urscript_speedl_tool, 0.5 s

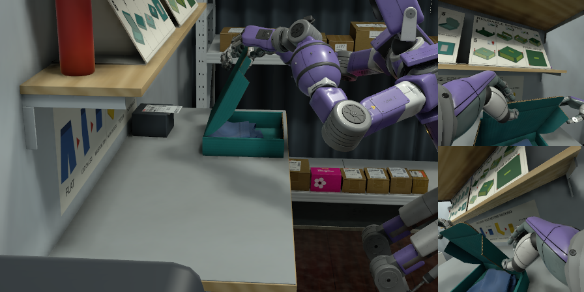R 63 458 2116, -13 46 -88, -94 -34 -4, 36, tips 15 21 125, 21 72 125, 4 72 125, -13 73 122. L 83 364 1871, -26 63 73, 89 44 -7, 20, tips 15 -30 124, 21 -64 125, 4 -66 125, -12 -66 122. Base. Camera 655, 0 33 94, 100 -1 0

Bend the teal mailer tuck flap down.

speedl(in_tool([0.000, 0.000, 0.000, 0.00, 0.00, 0.00]), a=5) # right
rq_move(159) # right
set_thumb([0.000, 0.000, 0.000]) # right
set_index([0.000, 0.000, 0.000]) # right
set_middle([0.000, 0.000, 0.000]) # right
set_ring([0.000, 0.000, 0.000]) # right
speedl(in_tool([-0.005, 0.002, 0.003, 0.00, 0.00, 0.00]), a=5) # left
rq_move(232) # left
set_thumb([0.000, -0.013, 0.000]) # left
set_index([0.000, 0.016, 0.000]) # left
set_middle([0.000, 0.015, 0.000]) # left
set_ring([0.000, 0.018, 0.000]) # left
set_base([0.000, 0.000, 0.000])
